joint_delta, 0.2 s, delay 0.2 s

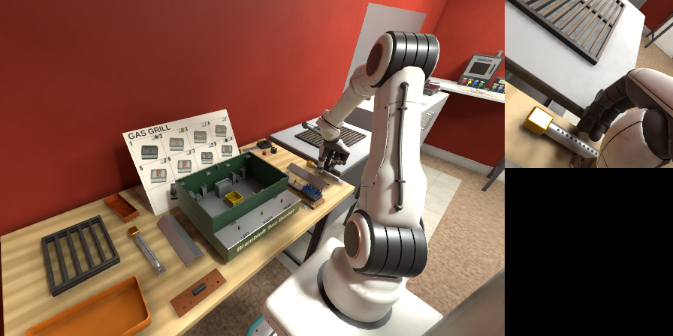R joints 46 28 107 -57 35 75, 438 -486 808, 0 9 -100, -1 -100 -9, 33, tips 21 39 176, 33 95 178, 9 92 177, -14 57 94, -30 55 85. Torso joints 459. Base. Camera 37 399 1401, 58 -58 -57, -67 -74 7

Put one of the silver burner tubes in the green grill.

R502504499513497488488t500506500i500491500m500493501r500500500l501500500 B500500500
